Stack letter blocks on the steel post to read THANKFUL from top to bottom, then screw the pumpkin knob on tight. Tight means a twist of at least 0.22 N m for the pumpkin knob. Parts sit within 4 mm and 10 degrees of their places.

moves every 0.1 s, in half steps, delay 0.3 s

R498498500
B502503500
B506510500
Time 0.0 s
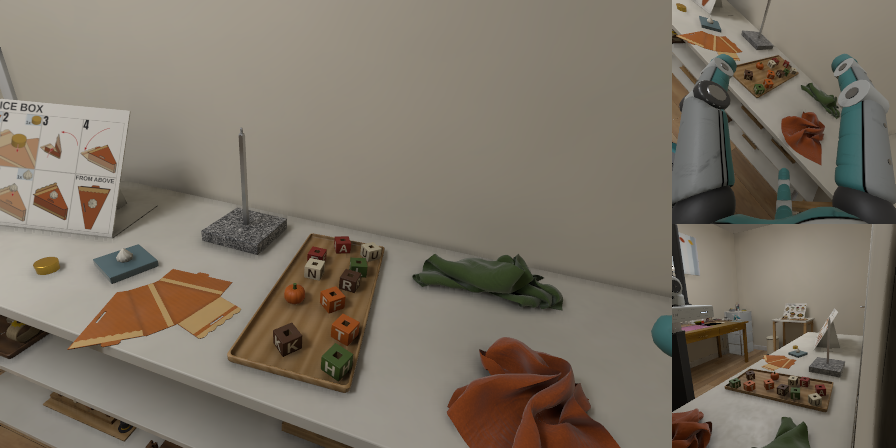C527 R534548268484535592592540501158t500410647i585472647m553573647r447573647l415472647e499435217

B513519500
B520529500
B526538500
R497500505 B530545500
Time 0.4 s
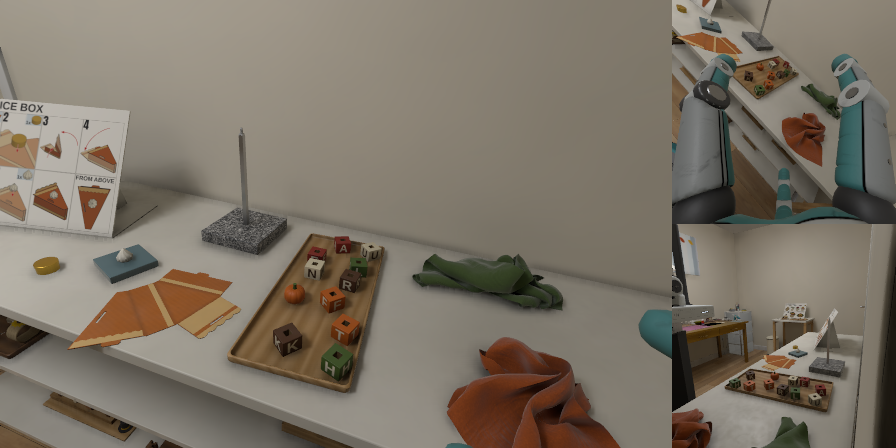C527 R531548271483535592592540501158t500410647i585472647m553573647r447573647l415472647e496434220

B533549500
B535553500
B537555500
B537555500
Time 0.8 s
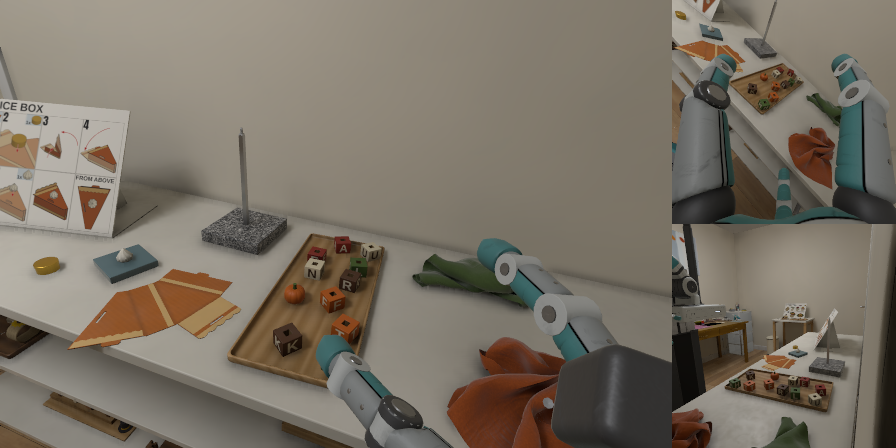C527 R516547288483535592592540501158t500410647i585472647m553573647r447573647l415472647e481434236

B536553500
B533549499
B530543499
B525537500
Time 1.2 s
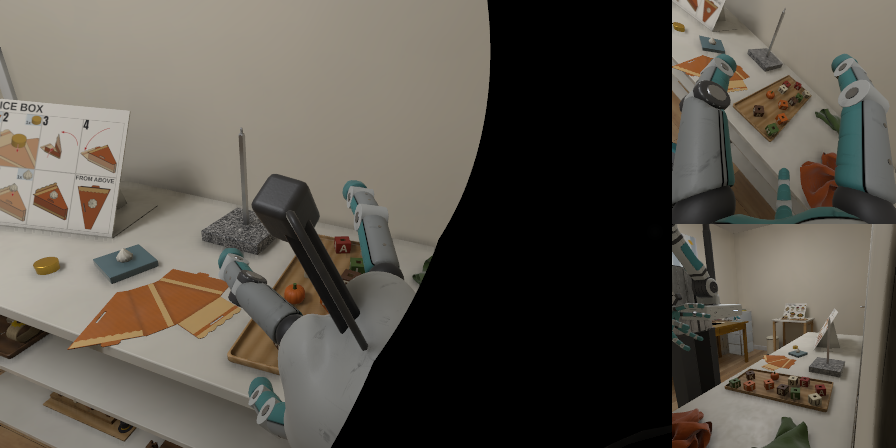C527 R497548309483535592592540501158t500410647i585472647m553573647r447573647l415472647e462435257

B519529500
B513520500
B507510500
hold
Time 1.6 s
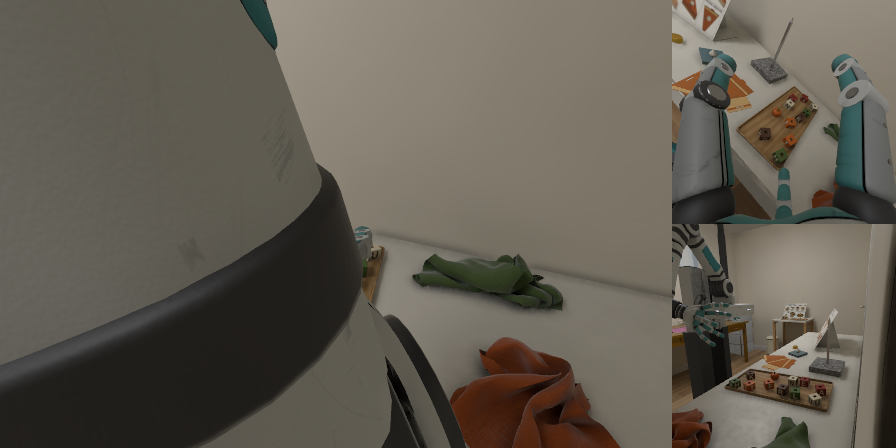C527 R483548323484536592592540501158t500410647i585472647m553573647r447573647l415472647e448435272

hold
hold
hold
hold
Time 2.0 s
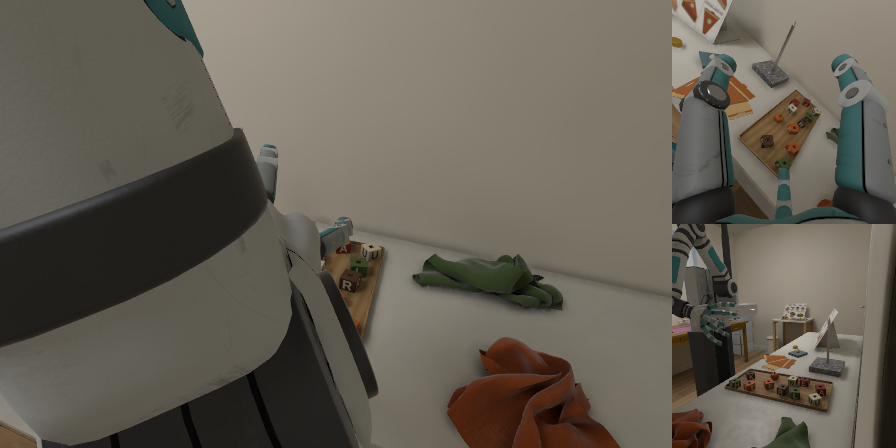C527 R481548325484535592592540501158t500410647i585472647m553573647r447573647l415472647e446434274

R500498510493498507500t500502500i498501500m499498500r501498500l502501500
R506498519487494517500t500505500i495502500m497496500r503496500l505502500
R510496527482492524500t500509500i492503500m495493500r505493500l508503500
R510496531481492526500t500510500i491503500m494492500r506492500l509503500
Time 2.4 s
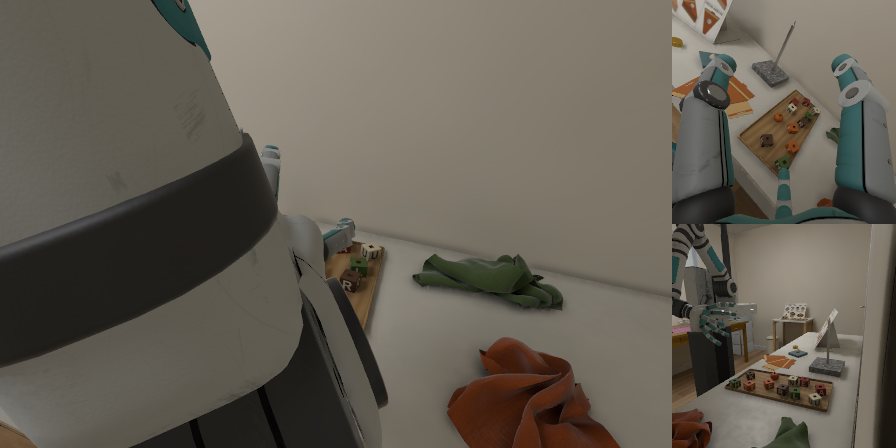C527 R481548326482537591591542501158t500411647i585472647m552572647r447572647l415472647e446434275

R511496532477492527500t500510500i490503500m494491500r506491500l510503500
R509498533475492528500t500507500i490503500m494491500r506491500l510503500
R509496533475494526500t500506500i490503500m494491500r506491500l510503500
R511496534472496524500t500505500i490503500m493491500r507491500l510503500
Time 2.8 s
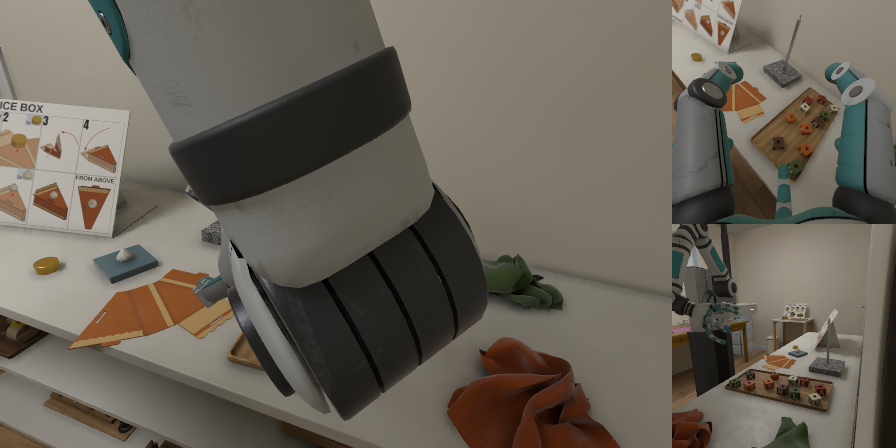C527 R484547332469544584581559499139t500422647i574476647m546563647r454563647l426476647e447435280

R511496534470496523500t500506500i490503500m493491500r507491500l510503500
R509496535470498521500t500507500i490503500m493491500r507491500l510503500
R509496535469498519500t500508500i489503500m493491500r507491500l511503500
R509496535469500517500t500508500i489504500m493491500r507491500l511504500
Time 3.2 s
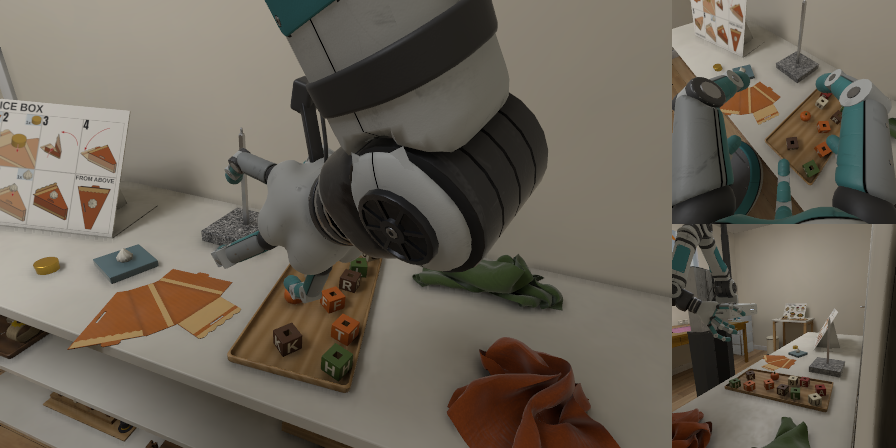C527 R486547339456553572568572488117t500430647i562480647m538552647r462552647l438480647e448436287

R509496535466502515500t500509500i489504500m493491500r507491500l511504500
R509494535466502511500t500509500i489504500m493491500r507491500l511504500
R509494535465504509500t500509500i489504500m493490500r507490500l511504500
R509496535465506509500t500509500i489504500m493490500r507490500l511504500
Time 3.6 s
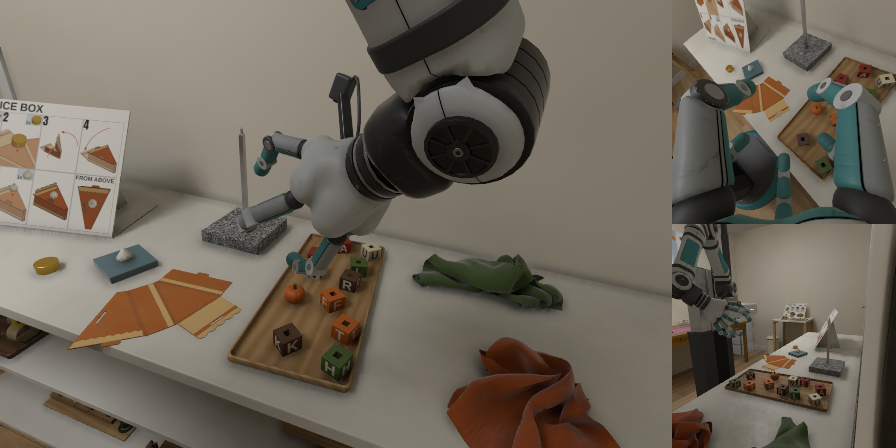C527 R488547346448563558558576470093t500440647i550484647m530542647r470542647l450484647e449437294

R509496535465508507500t500510500i489503500m497495500r503495500l511503500
R509496535464508503500t500511500i494502500m497495500r503495500l506502500
R509494535464510501500t500511500i496501500r502497500l504501500
R509494535465510499500t500506500m498497500
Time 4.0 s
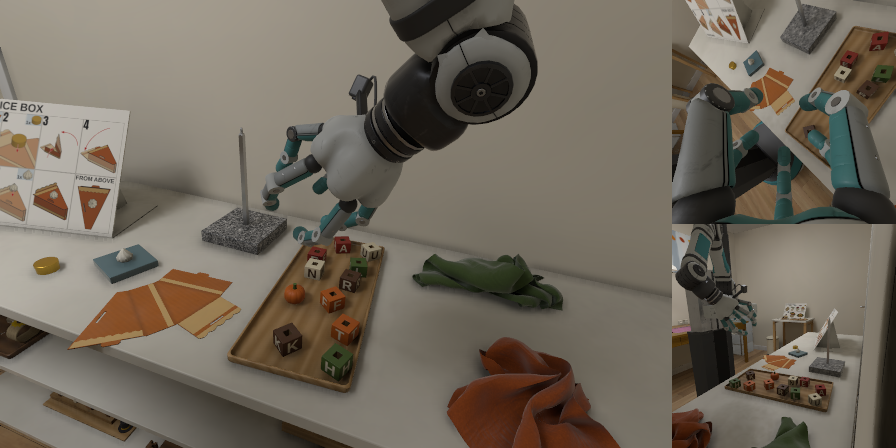C527 R491547353445572542551569449068t500451647i537488647m523531647r477531647l463488647e449439301

R507496535465512497500t500506500
R507496535466514495500t500503499i496501499m497497499r503497499l504501499
R507494535468514492500t500507498i491503497m495493497r506493497l509503497
R507494535467516490500t500502500i500500499m500500499r500500499l500500499
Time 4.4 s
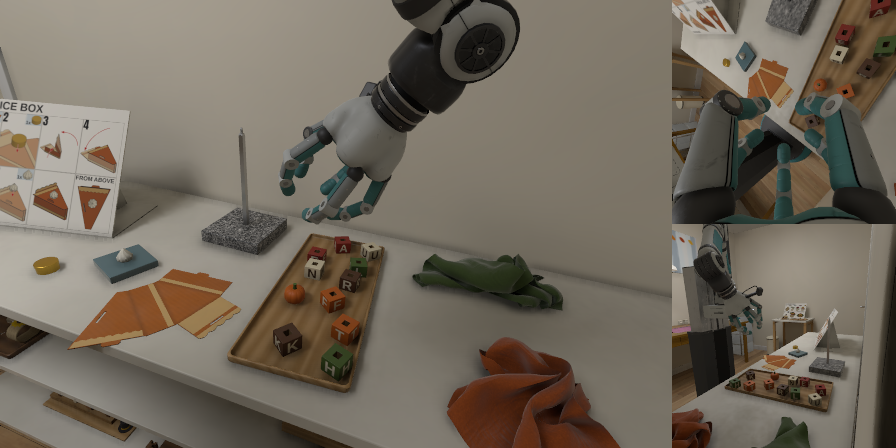C527 R493546360447581526546553429056t500462647i533489647m521528647r479528647l467489647e448441308

R507496535469518488500i503499500m502502500r498502500l497499500
R509496535470518486500
R509494535474518483500i502499501l498499501
R508496537476520481500
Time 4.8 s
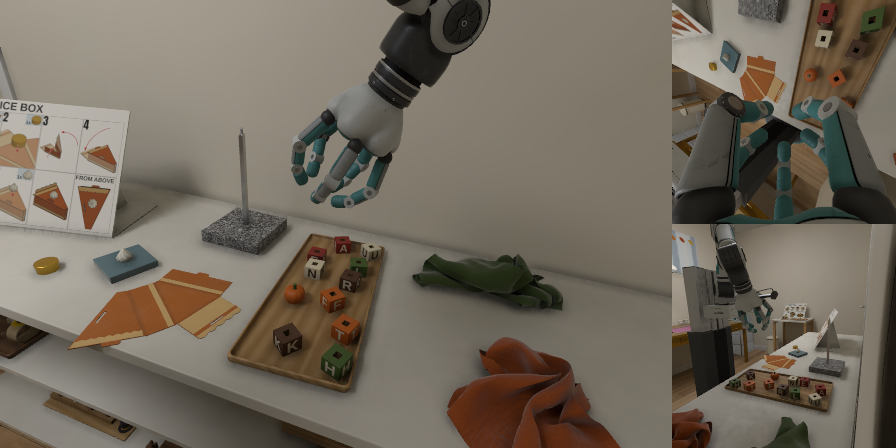C527 R496546368455588511539530413050t500466647i531490646m519526646r481526646l469490646e447443315

R507496535475522479500
R507496535477522478500
R507494535481522477500
R507496535485522477500
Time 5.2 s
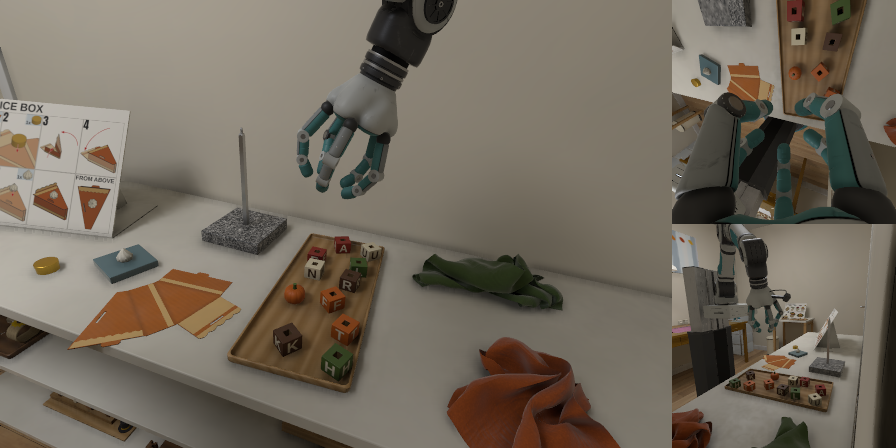C527 R499546376467594498528508404053t500465647i533489647m520528646r480528646l467489647e444445322

R507496533487524474500
R507496533488524474500
R507496535490524473500
R507496533494524473500
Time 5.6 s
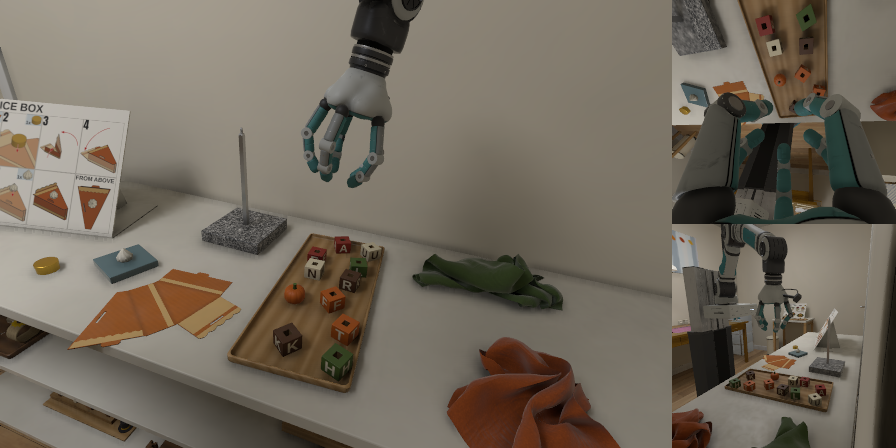C527 R501545383483598490511491401053t500465647i533489647m520528646r480528646l467489647e441446327

R507496533496524472500
R506496531498524472500
R506498531502524471500
R506496529505524473500
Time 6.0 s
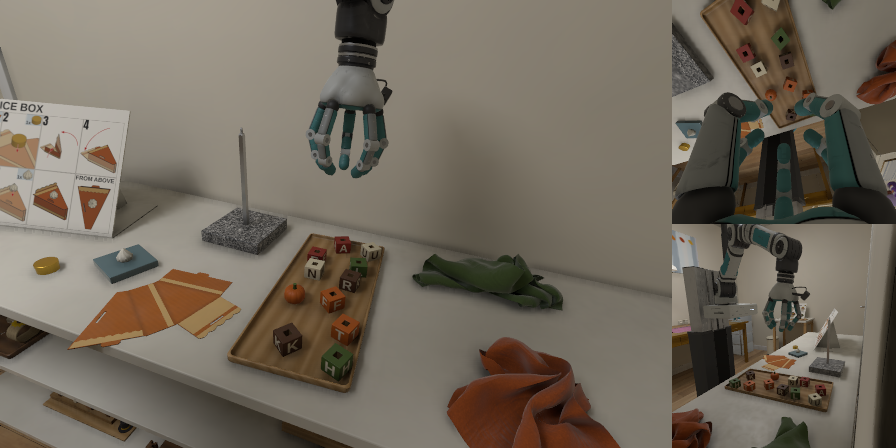C527 R504545391500599485490486402053t500465647i533489647m520528646r480528646l467489647e438446331

R505496524504520479500
R504498518503514485500
R502498508502506491500
R500498502
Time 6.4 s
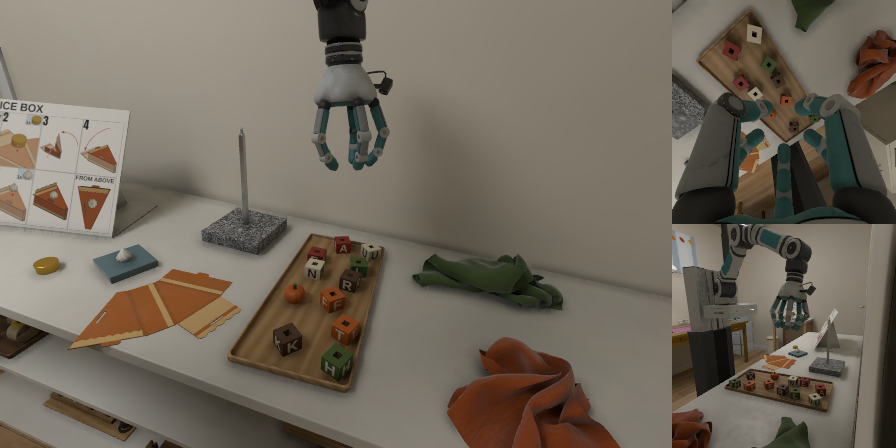C527 R506544397516598485471490405053t500465647i533489647m520528646r480528646l467489647e434446334

hold
hold
hold
hold
R499496494
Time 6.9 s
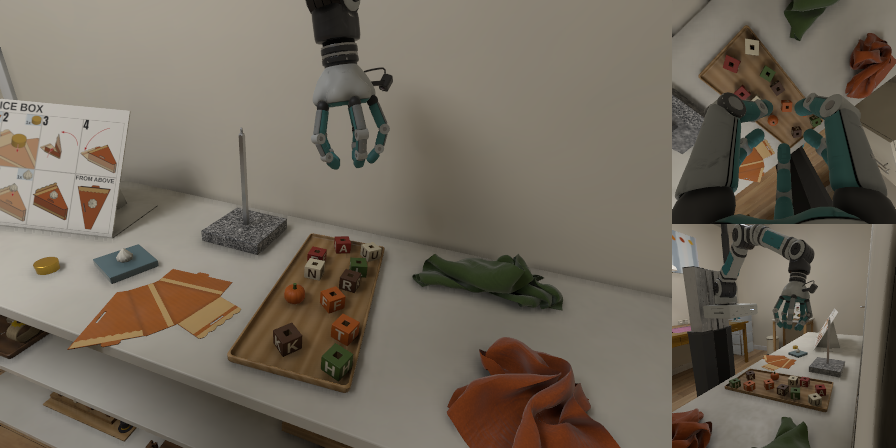C527 R507545399520597486468492405053t500465647i533489647m520528646r480528646l467489647e434446335

hold
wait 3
R500506498e500510500
R500520498e500524500
R497536496e500538502
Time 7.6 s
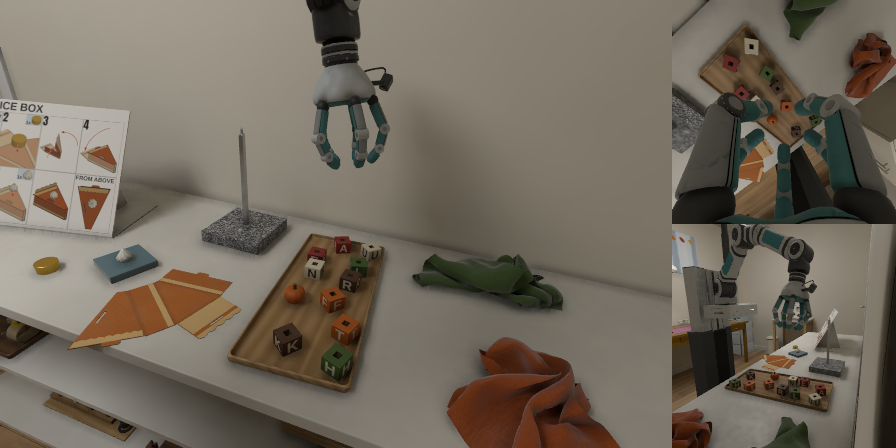C527 R507544398520597486469492405053t500465647i533489647m520528646r480528646l467489647e434446334

R498546498e500544502
R500550498e503546504
R500544498e500544502
R500540498e500542500
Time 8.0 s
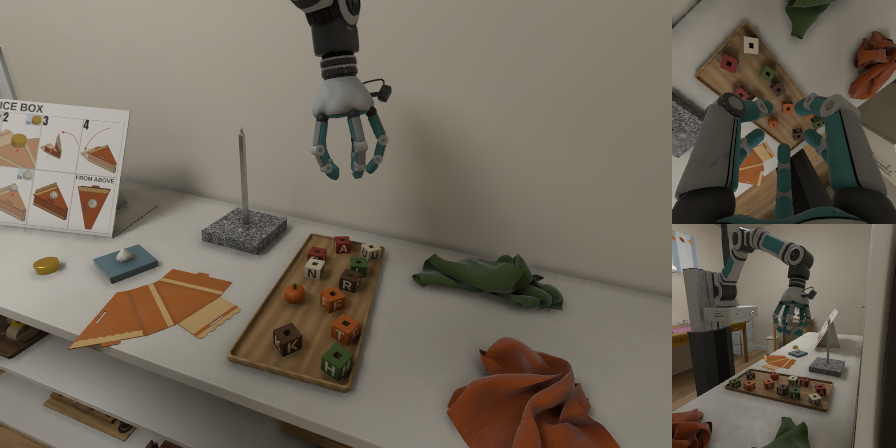C527 R507552398519597486468492405053t500465647i533489647m520528646r480528646l467489647e434453334

R498536498e500540500
R498536498e500540500
R500536498e500542500
R500536498e500542500
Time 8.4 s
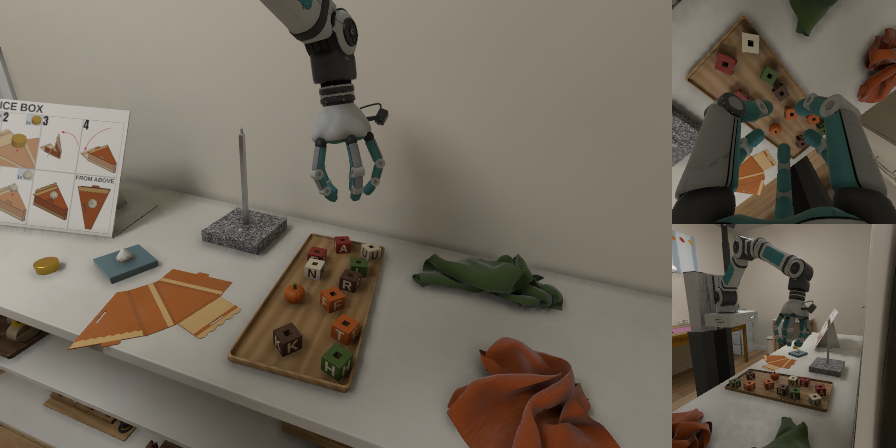C527 R507561398520597486468492405053t500465647i533489647m520528646r480528646l467489647e434462335

R500530498e498540498
R500516498e498528498
hold
hold
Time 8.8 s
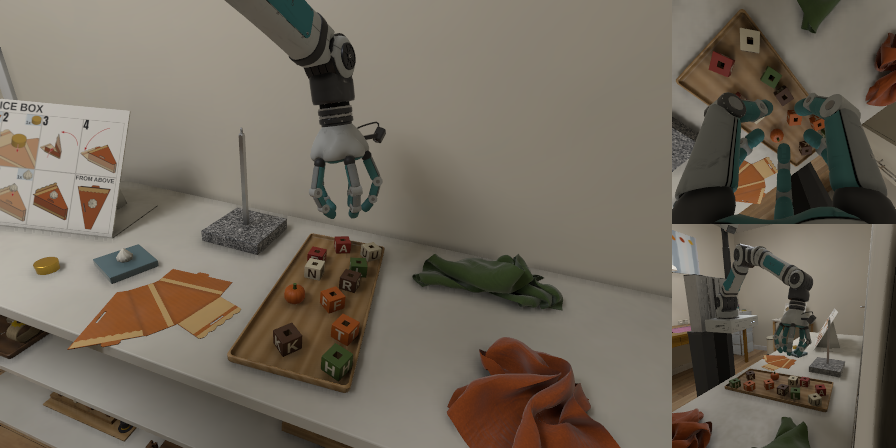C527 R507569398520597486469492405053t500465647i533489647m520528646r480528646l467489647e434470334

hold
hold
R500502500
R506520507
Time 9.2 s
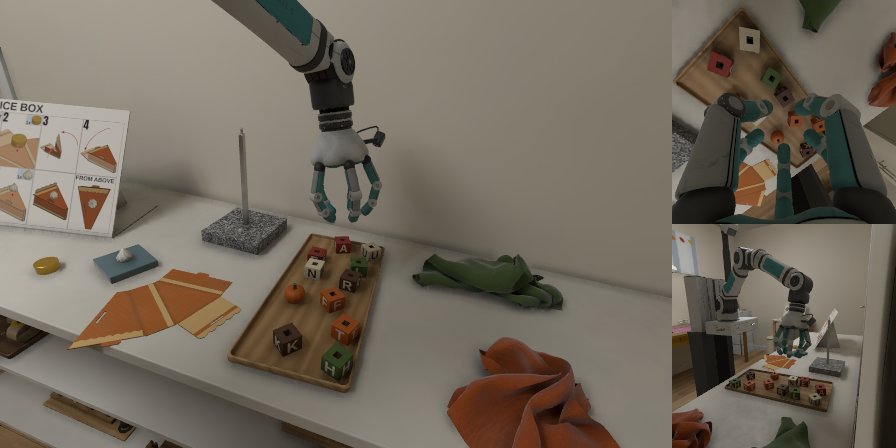C527 R507570398520597486469492405053t500465647i533489647m520528646r480528646l467489647e434471334

R511544516
R517564523
R522568526
R519558521
R513542514
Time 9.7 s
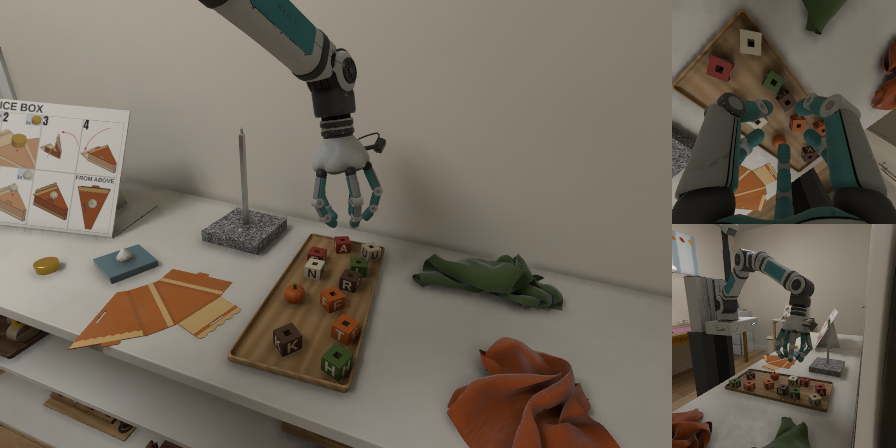C527 R509576401519597485468492405053t500465647i533489647m520528646r480528646l467489647e437478338

R506520507
hold
hold
hold
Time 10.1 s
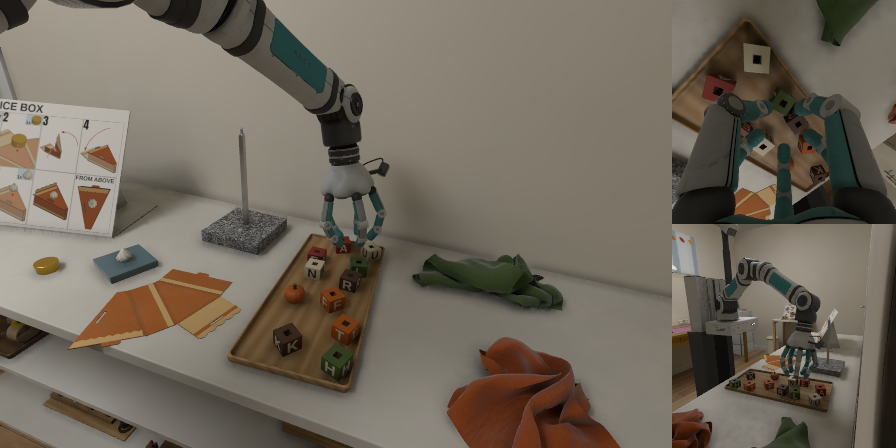C527 R512588405519597485468492405053t500465647i533489647m520528646r480528646l467489647e440487342

R509512496502502500500
R519526494
R515536495
R505538497
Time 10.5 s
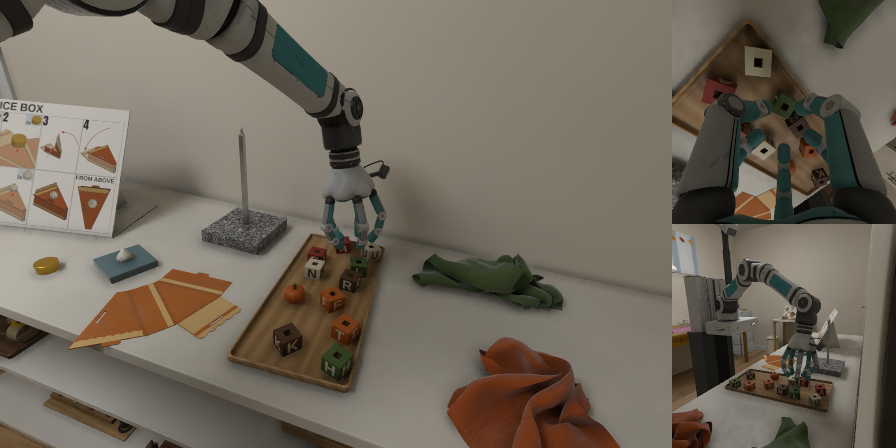C527 R513588405520597486468492405053t500465647i533489647m520528646r480528646l467489647e441487342

R500536498
R498532498
R498528498
R500524498t500502500i498501500m500500501r500500501l502501500
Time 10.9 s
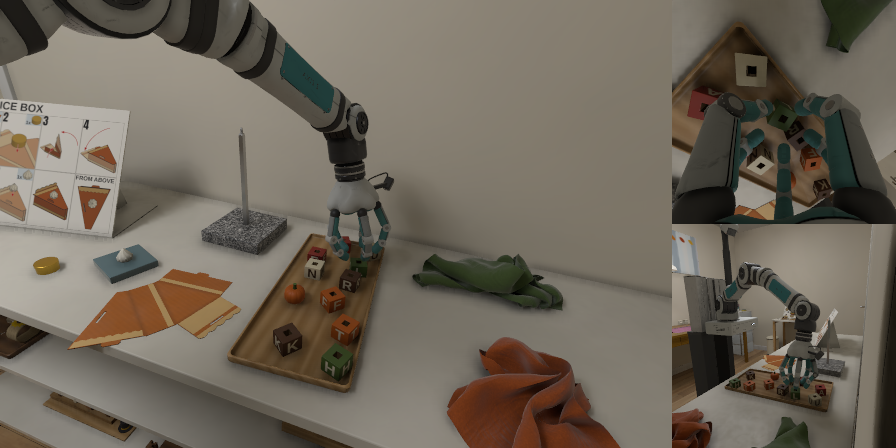C527 R515597404519597486468493406053t500465647i533489647m520528646r480528646l467489647e443493343

R500512498t500506500i495502500m498497501r502497501l505502500
R500502498m497497500
Rt500506500i495502500m497496500r503496500l505502500
Rt500506500i495502500m496496500r504495500l505502500
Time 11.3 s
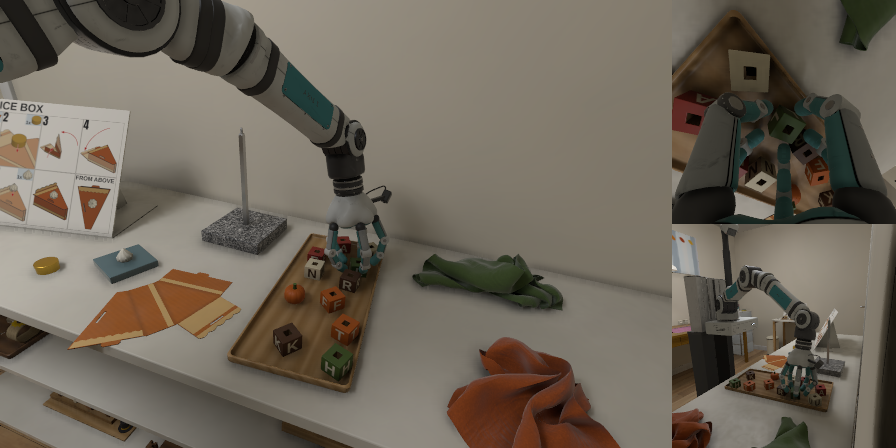C527 R515603404519597486468493406053t500466647i532489647m521528647r480528647l468489647e444495344

Rt500506500i495502500m497496500r504495500l505502500
Rt500506500i495502500m497496500r504495500l505502500
Rt500506500i499500500m500499500r504495500l500500499
R498500498t500506499i500500499r501499499l500500499
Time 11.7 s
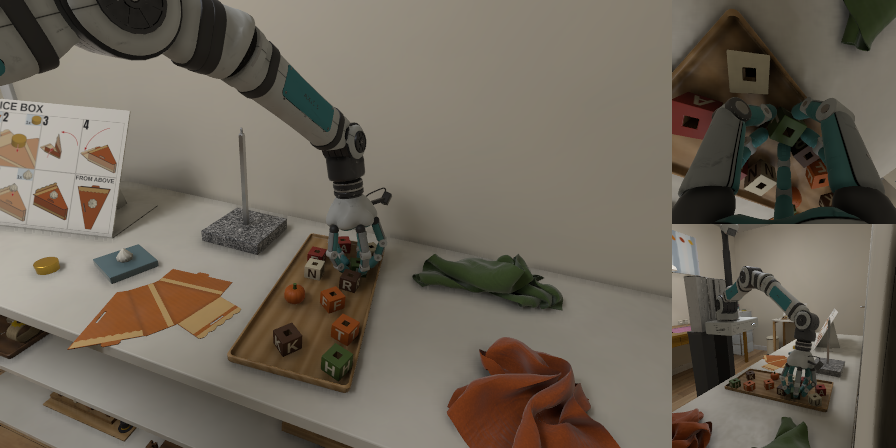C527 R516603404519597486468493406040t500474647i526492647m517524647r483523647l474492647e444495344

Rt500502499i494502498m497495498r503496498l506502498
Rt500505497i489504495m493491495r505493495l511503496
Rt500507496i484505494m490486493r508489494l514504495
Rt500508496i485505493r509489494l514504494
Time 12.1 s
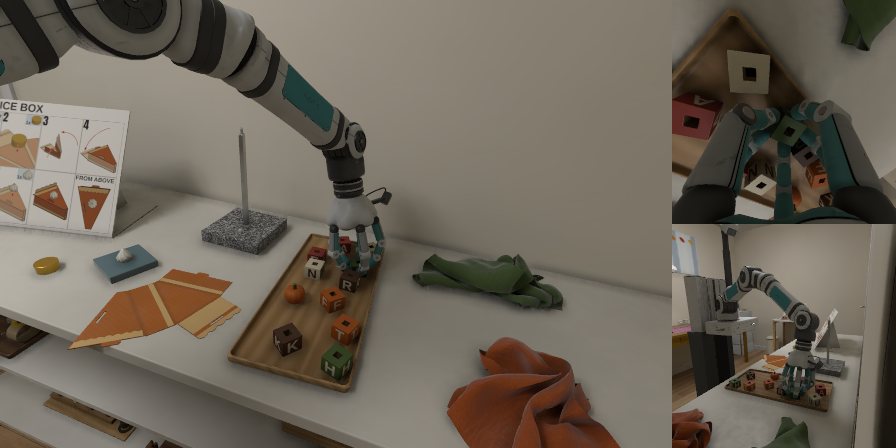C527 R515603404520597486468493406034t500479647i526492647m517524648r485521647l474492647e444495344

Rr509491495
Rm491488494r509492495
R500494500t500507496i487504494m492489494r508494495l512503494
R500470500t500506497i489504495m493490495r507495496l510503495
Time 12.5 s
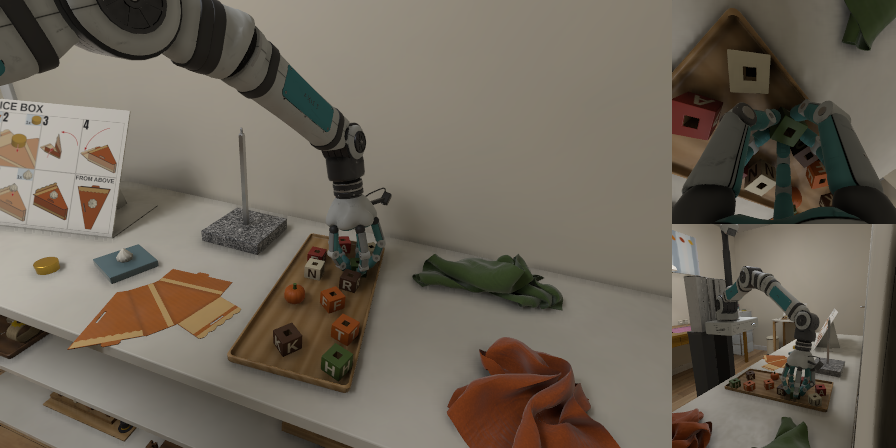C527 R515603404519597486468493406031t500480646i525492647m516522647r486518646l476493647e444495344

R498444498t500504498i490503496m494492496r506496497l509502496
R494422499502496498500i491503496m495492496r506497498l508502497
R486416501504494497500t500503498i492503496r506498498l508501497
R469412510509486496500i492503497m495493497r505498498l507501497
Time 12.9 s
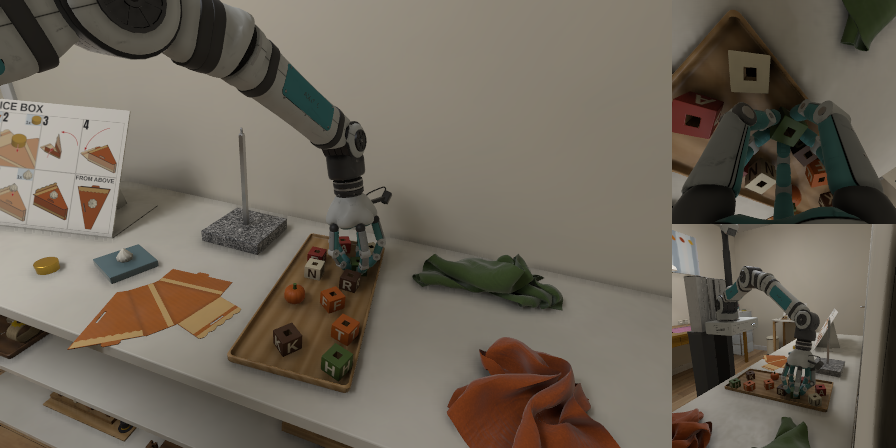C527 R516599405519597486468493406031t500480646i525492647m516522647r486518646l476493647e443492343

R452412516513478495500i493503497
R441412520515472493500t500503499m495494497r505498498l507501498
R439416521514470491500l506501498
R439418521513468491500r504499499
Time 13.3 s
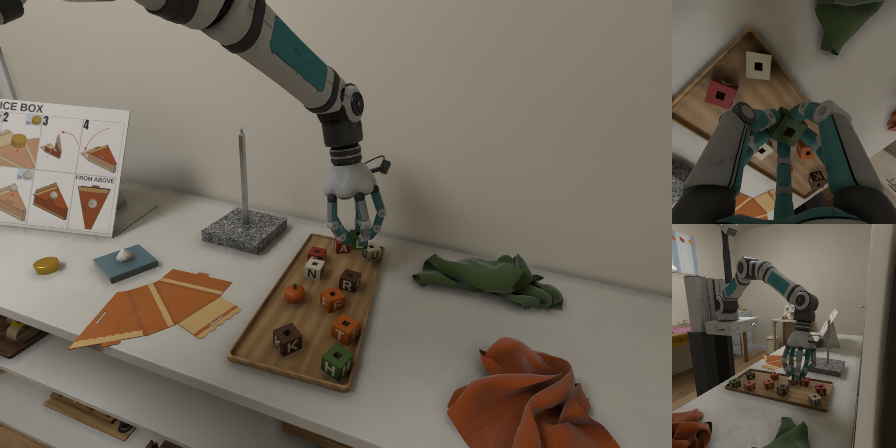C527 R511582406523597493475499403032t500479646i525492647m517522647r486519647l476493647e436477338

R439420521509466492500
R437422523507466493500
R439426523505466493500
R441432522499466496500t500502499
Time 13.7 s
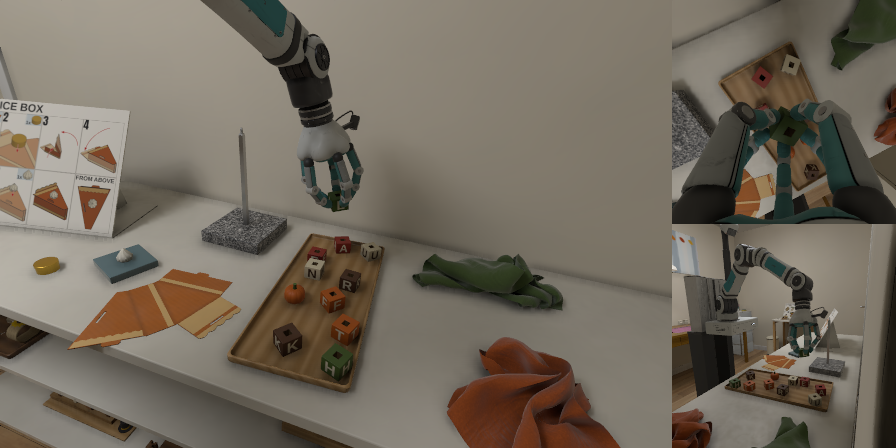C527 R498564412529595508498509400032t500479646i525492647m517522647r486519647l476492647e424462330

R443438522495466497500i493503497
R445446522493466497500l506500497
R443450522490466500500
R439454523488466500500
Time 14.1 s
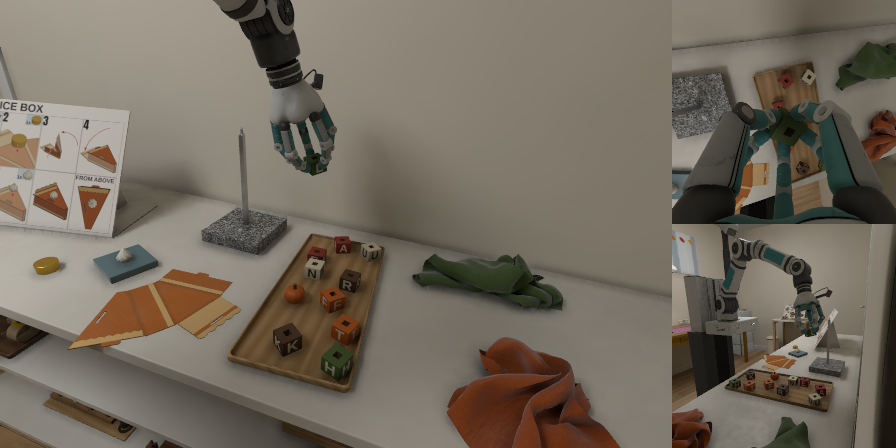C527 R485548418530594517524510403033t500479646i525492647m517523647r486519647l476492647e415455325

R436458525488466500500
R432460528488468500500
R428462529488468502500
R426466529486468503500
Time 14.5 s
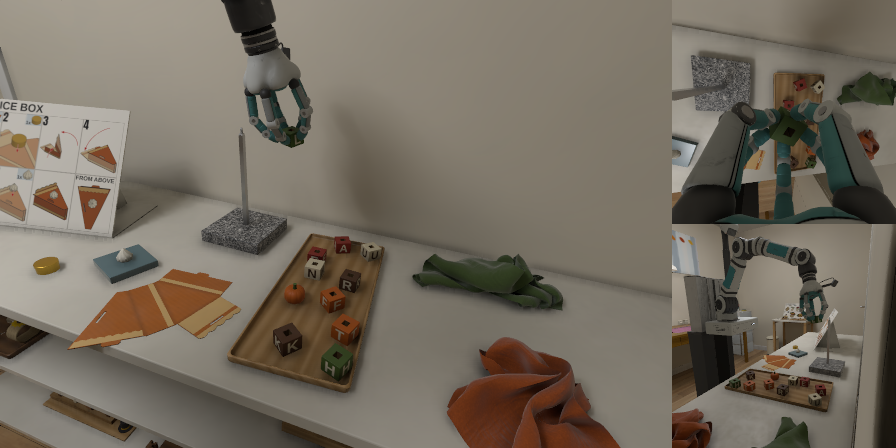C527 R473538423527595517548502412033t500479646i525492647m516522647r486519647l475492647e411453324

R428470529486470503500
R438476525488476502500
R455482518492484502500
R477490509496492503500
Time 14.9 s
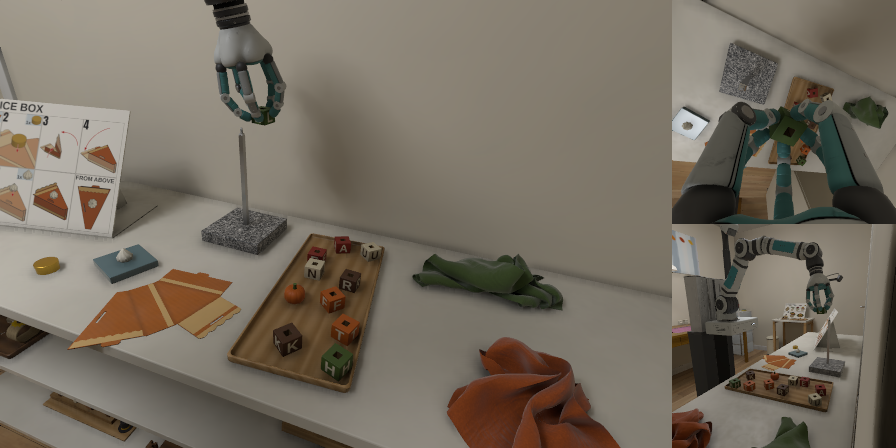C527 R457531430522597514568495427033t500479646i525492647m516522647r486519647l475492647e407455328

hold
R502498498
hold
hold
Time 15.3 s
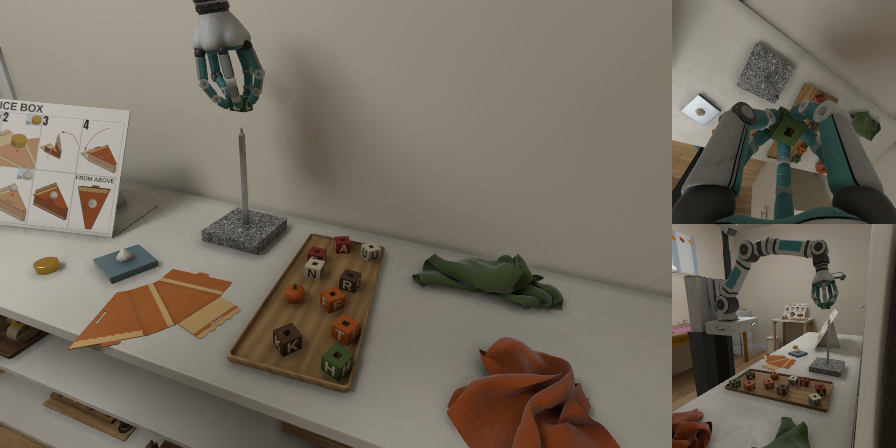C527 R449528434519598511575493434033t500479646i525492647m516522647r486519647l475492647e406456330

hold
R504498497
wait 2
R502498498
Ri494504497m496494497l506501498
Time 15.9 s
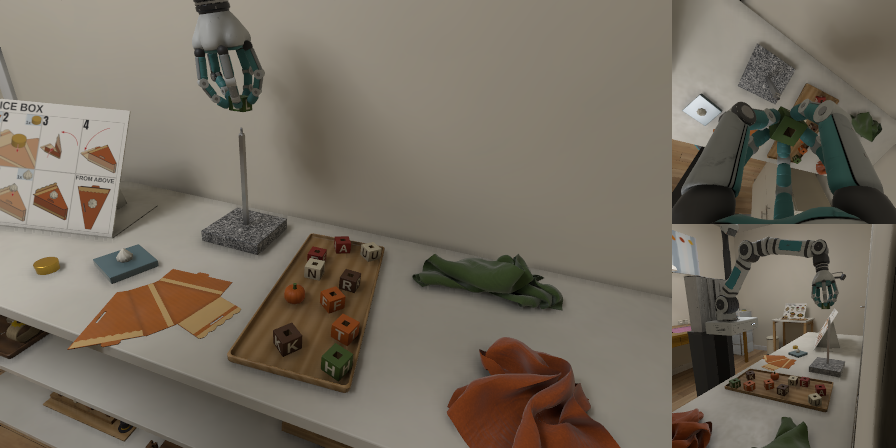C527 R449528434519598511575493434033t500479646i525492647m516522647r486519647l475492647e406456330

hold
R499506504
R495522515498500500500
R492534520496500503500
R494536520
R496532511500502502500
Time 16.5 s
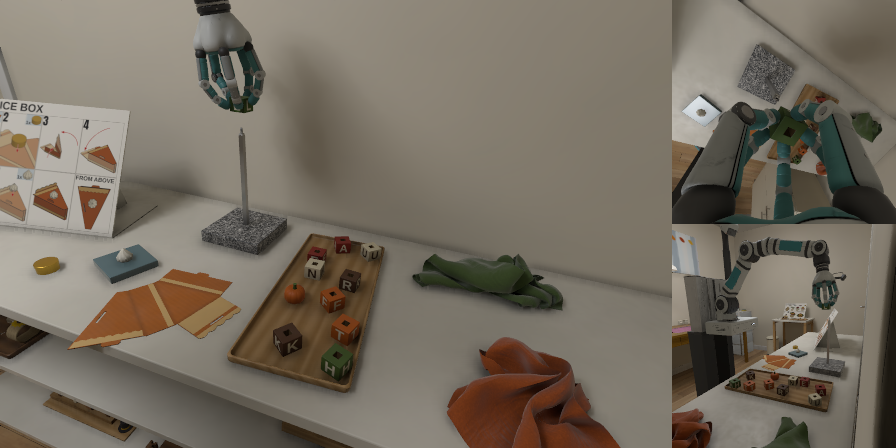C527 R449530436519598511575493434033t500479646i525492647m517523647r486519647l476492647e406457332

R498530502500502500500
R500530498
R500528498
R502530498
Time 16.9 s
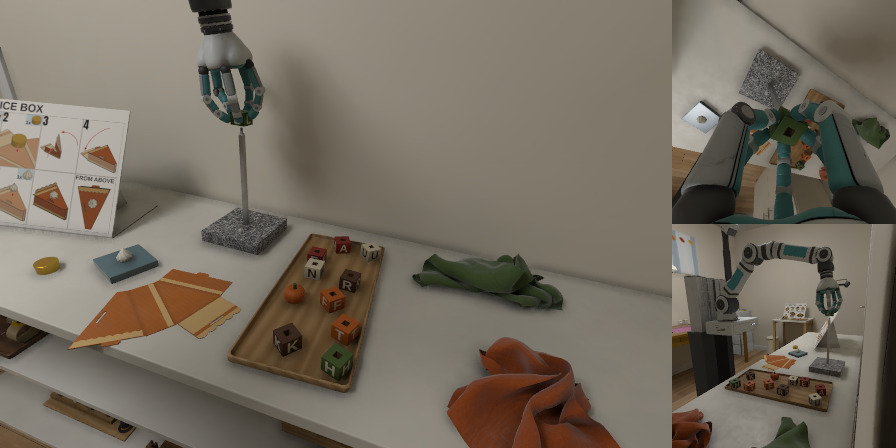C527 R448538439518598509574493433033t500479646i525492647m517523647r486519647l476492647e407460336

R502536498
R502542498
R502546498
R501536496505500495500
